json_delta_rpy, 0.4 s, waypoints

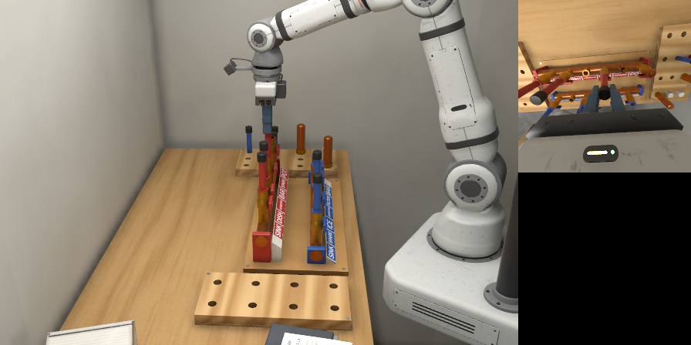R 541 87 241, 1 0 -100, 54 -84 0, 19. Base. Camera -246 1136 749, 55 -71 -43, -80 -61 -2

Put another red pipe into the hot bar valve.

{"arm": {"position": {"x": -0.2, "y": 0.2, "z": 4.0}, "grip": 0.31}, "base": {"forward": -0.1, "left": 0.0, "turn_left": 0.0}}
